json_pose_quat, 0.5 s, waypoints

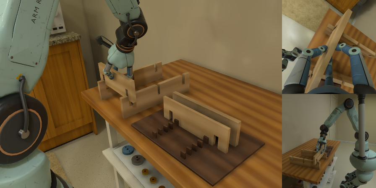R 243 413 967, -20 53 -82, 95 32 -3, 22, tips 0 -12 147, 19 12 146, -19 12 146. Base. Camera 116 -414 1315, 23 86 -46, 95 -29 -7
{"arm": {"position": [0.243, 0.413, 0.967], "rotation": [0.248, -0.562, -0.773, -0.161], "gripper": 0.022, "thumb": [0.000, -0.012, 0.147], "index": [0.019, 0.012, 0.146], "middle": [-0.019, 0.012, 0.146]}, "base": [0.000, 0.000, 0.000]}

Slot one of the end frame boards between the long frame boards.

{"arm": {"position": [0.242, 0.411, 0.933], "rotation": [0.248, -0.562, -0.772, -0.162], "gripper": 0.007, "thumb": [0.000, 0.003, 0.139], "index": [0.014, 0.001, 0.142], "middle": [-0.014, 0.001, 0.142]}}
